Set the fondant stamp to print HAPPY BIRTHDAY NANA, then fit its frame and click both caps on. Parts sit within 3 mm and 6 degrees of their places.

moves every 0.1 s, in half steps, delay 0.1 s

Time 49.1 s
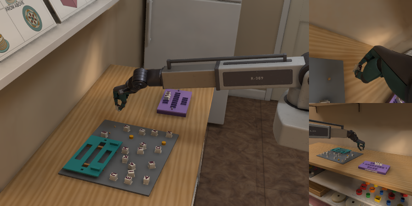C526 R476711669492599509433488573001t515533622i515565623m507533570r492528565l483531556e528659643

R586498573500470500500
R587500575500470500500
R587500575500470500500
R588502574500470500500
R588502574499470498500
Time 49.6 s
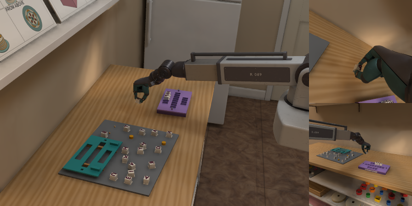C526 R498710688489599506415488552001t515533622i515565623m507533570r492528565l483531556e553658665

R586500573499470498500
R582502568501470497500
R576504564502472499500
R565506555500476500500
R553510547500480500500
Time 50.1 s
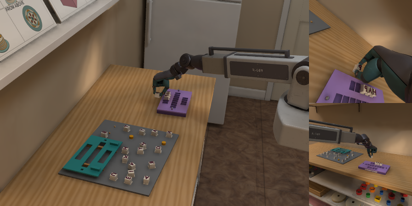C526 R520711706488599504405488528001t515533622i515565623m507533570r492528565l483531556e573659686

R538514535499484498500
R523516522499490498500
R510514511
R504508505
hold
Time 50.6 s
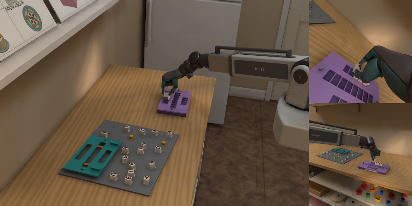C526 R528714713488599502402488518001t515533622i515565623m507533570r492528565l483531556e578661693

hold
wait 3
R497502499
hold
hold
hold
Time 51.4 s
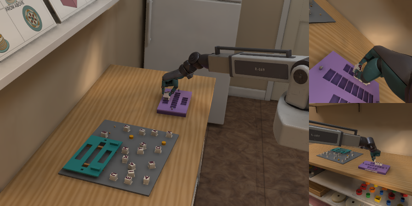C526 R528714713488599502402488519001t515533622i515565623m507533570r492528565l483531556e578662693

R498506501499500496500
R497510499498502494500
R497516499
R499520498
R498520501
R498518501
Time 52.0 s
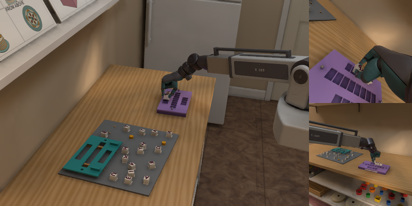C526 R528718712491600501402491520001t515533622i515565623m507533570r492528565l483531556e577664692

R498514501
R500512500
R500508500t502510497i501492499r500501498
R499506503
hold
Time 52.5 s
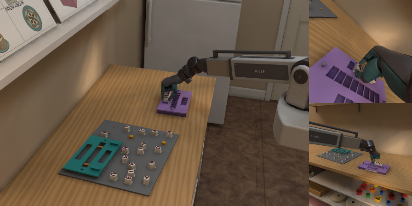C526 R528721712491600501402491520001t516533622i515566623m507533570r492529564l483531556e576667693

hold
R500502500
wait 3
R498500501499500498500t500505498i500496499r500500499
Rt500501500i500499500r500500501l501500500
R498500501t500499500i500501500r499500500l500500499
